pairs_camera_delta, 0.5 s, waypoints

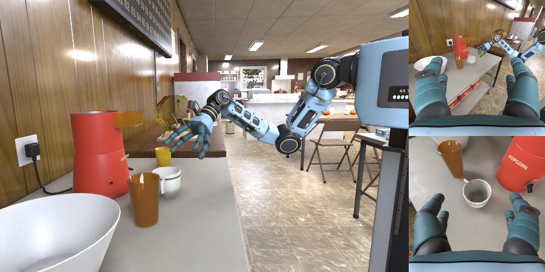R -63 38 722, -51 73 -46, -74 -11 66, 111, tips 19 -64 131, 19 64 131, -19 64 131, -19 -64 131. L 259 -75 212, -59 -6 80, 80 -17 58, 112, tips 19 66 131, 19 -66 131, -19 -66 131, -19 66 131. Camera 288, -2 -98 -18

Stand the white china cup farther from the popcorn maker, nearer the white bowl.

R: position x=-15 y=+37 z=-15 grip=-1 thumb thumb_x=+0 thumb_y=+0 thumb_z=+0 index index_x=+0 index_y=+0 index_z=-1 middle middle_x=+0 middle_y=+0 middle_z=-1 ring ring_x=+0 ring_y=+0 ring_z=-1 | L: position x=+0 y=+0 z=+0 rotation rx=+0.0 ry=+0.0 rz=+0.1
